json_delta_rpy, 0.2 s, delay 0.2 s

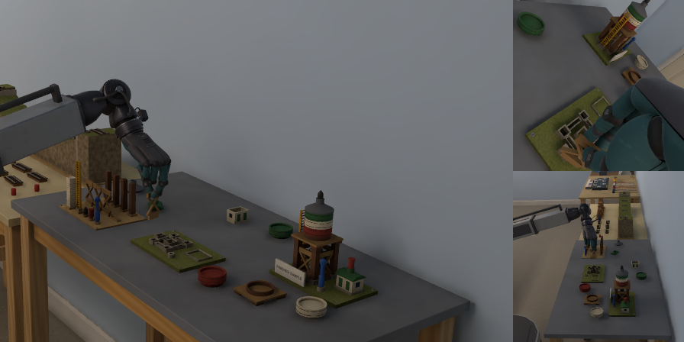R 727 -145 117, 0 1 -100, 22 -98 -1, 1, tips 15 39 122, 23 55 121, 6 54 122, -8 29 64, -17 31 56. Base. Camera -337 -1490 678, 69 67 -28, 70 -71 5

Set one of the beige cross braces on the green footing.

{"arm": {"position": {"x": 0.6, "y": -13.4, "z": -7.1}, "rotation": {"roll": 0.1, "pitch": 0.4, "yaw": -6.7}, "grip": 0.00}}
